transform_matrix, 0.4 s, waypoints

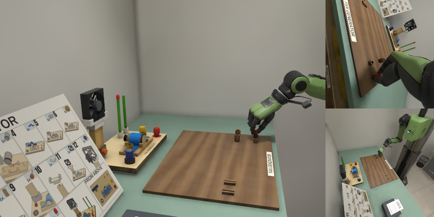R 351 -225 38, 15 -38 -91, 93 38 0, 0, tips 15 37 124, 16 59 125, 7 44 68, -10 40 59. Base. Camera 639 851 428, 5 -96 -27, -100 -4 -3
matrix: -0.343 0.927 0.153 0.351 0.846 0.376 -0.378 -0.225 -0.408 -0.001 -0.913 0.038; gripper: 0.000; thumb: 0.015 0.037 0.124; index: 0.016 0.059 0.125; middle: 0.007 0.044 0.068; ring: -0.010 0.040 0.059
base: 0.000 0.000 0.000

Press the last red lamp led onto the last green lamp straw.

matrix: -0.341 0.927 0.154 0.351 0.845 0.374 -0.383 -0.225 -0.413 -0.001 -0.911 0.054; thumb: 0.017 0.054 0.118; index: 0.019 0.044 0.120; middle: 0.007 0.044 0.064; ring: -0.010 0.041 0.057
